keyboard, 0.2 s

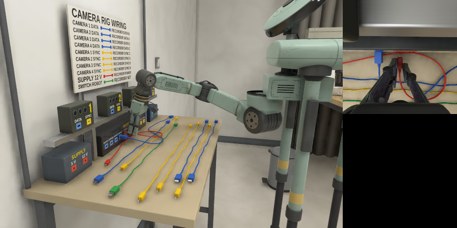R -170 329 1055, -25 96 7, 26 0 97, 13. Base. Camera 381, 0 23 97, 100 0 0

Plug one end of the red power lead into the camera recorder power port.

> a6 w2 x13
